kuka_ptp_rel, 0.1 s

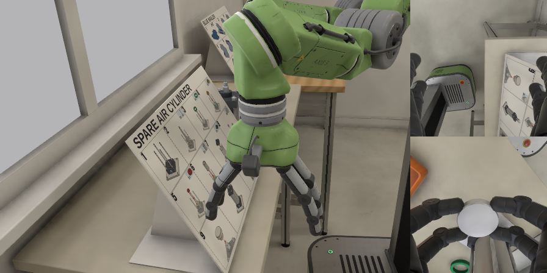R joints -24 -26 57 74 132 131 29, 396 -53 907, 0 0 -100, -61 80 0, 25, tips 18 -22 129, 18 19 129, -18 19 130, -18 -20 130. L joints 55 15 41 53 126 140 -119, 370 610 983, 0 0 -100, 98 -18 0, 126, tips 18 74 147, 18 -74 147, -18 -74 147, -18 74 147. Torso joints 811. Base. Camera 357 1086 1339, 17 -88 -44, -99 -15 -8

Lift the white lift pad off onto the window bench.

R: PTP_REL {A1 0.29, A2 0.96, A3 -3.55, A4 -0.41, A5 2.75, A6 -4.67, A7 2.46}
R: GRIP(10.3)
R: SET_thumb({thumb_x 0.0, thumb_y 1.8, thumb_z -1.3})
R: SET_index({index_x 0.0, index_y -2.0, index_z -0.5})
R: SET_middle({middle_x 0.0, middle_y -1.9, middle_z -1.0})
R: SET_ring({ring_x 0.0, ring_y 1.8, ring_z -1.7})
L: PTP_REL {A1 -0.01, A2 -0.61, A3 1.83, A4 -1.71, A5 0.70, A6 -0.96, A7 0.71}
